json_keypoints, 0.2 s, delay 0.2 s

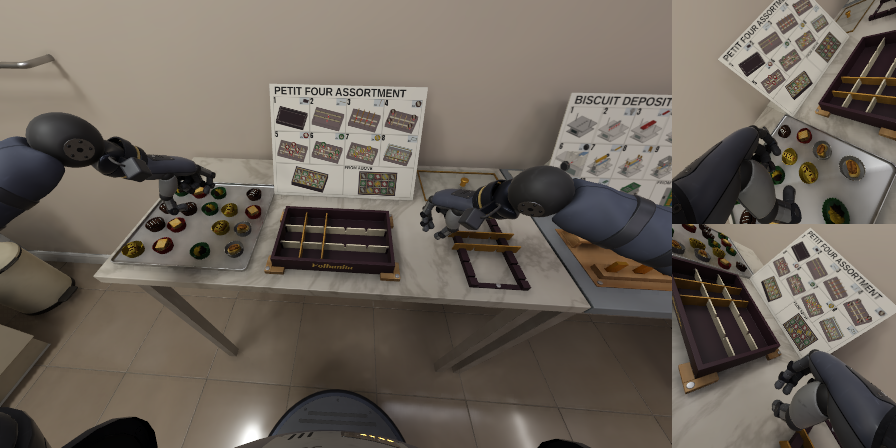R 491 -207 73, 3 3 -100, 86 51 4, 13, tips 15 33 124, 23 61 125, 6 61 125, -10 41 65, -21 39 59. L 510 331 122, 0 0 -100, -89 45 0, 29, tips 16 -16 107, 16 -77 108, 6 -44 74, -10 -40 66, -21 -39 60. Base. Head 2 48. Camera 129 3 485, 67 3 -74, 4 -100 0
{"right": {"points": [487.0, -209.7, 193.3, 476.4, -215.1, 72.7, 505.0, -198.0, 74.0], "thumb": [14.7, 32.6, 124.0], "index": [23.5, 60.9, 125.3], "middle": [6.3, 61.0, 124.9], "ring": [-10.1, 40.6, 65.5], "little": [-21.2, 39.4, 59.2]}, "left": {"points": [510.3, 330.6, 242.0, 488.6, 341.7, 121.9, 532.4, 319.7, 122.0], "thumb": [16.3, -16.3, 107.2], "index": [16.0, -77.0, 107.5], "middle": [6.1, -43.5, 74.0], "ring": [-9.9, -40.1, 66.0], "little": [-21.5, -39.4, 59.8]}, "base": [0.0, 0.0, 0.000], "head": [0.039, 0.837]}

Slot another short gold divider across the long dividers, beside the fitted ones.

{"right": {"points": [486.6, -282.8, 193.1, 471.8, -286.2, 72.9, 504.3, -278.2, 73.4], "thumb": [14.8, 31.9, 123.9], "middle": [6.3, 61.0, 124.8], "ring": [-10.2, 40.6, 65.2], "little": [-21.7, 39.4, 58.8]}, "left": {"points": [510.2, 330.6, 242.1, 488.6, 341.7, 122.0, 532.2, 319.8, 122.1], "thumb": [16.2, -16.1, 107.2], "index": [15.8, -77.1, 107.5], "middle": [6.1, -43.5, 73.4], "ring": [-9.9, -40.1, 66.1], "little": [-21.2, -39.4, 59.9]}}
